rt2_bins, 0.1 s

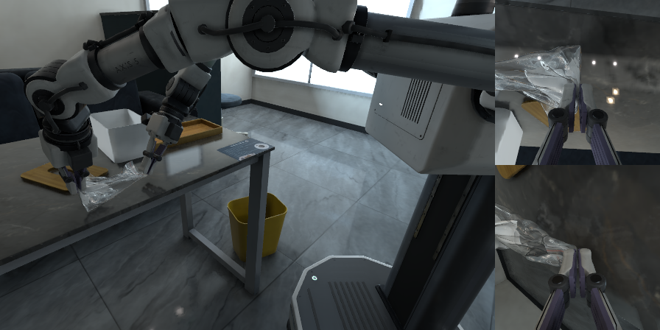R 710 -42 783, 37 49 -79, -50 -61 -62, 2. L 805 89 812, 29 -28 -91, 66 75 -1, 3. Camera 479 547 1096, -3 -89 -45, -100 2 4

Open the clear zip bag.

0 128 128 128 128 128 128 255 126 126 127 128 128 128 242
